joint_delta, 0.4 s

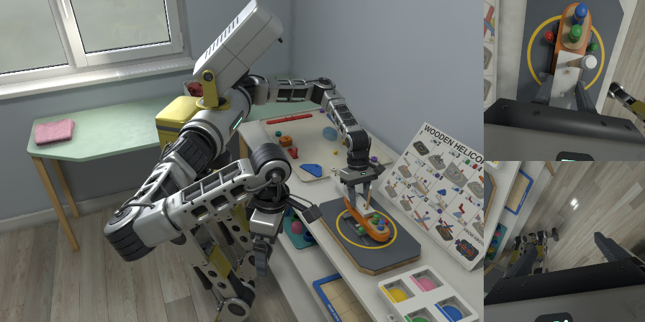R joints 132 82 -103 110 106 -114 30, 331 -400 340, 0 0 -100, 0 -100 0, 110. L joints 82 35 -96 95 79 -64 11, 496 92 101, 18 -22 -96, -78 -63 0, 41. Torso joints 395. Base. Camera 476 -904 917, -30 77 -57, 94 34 -4

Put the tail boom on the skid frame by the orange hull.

L493499497497492506505490 B500500500
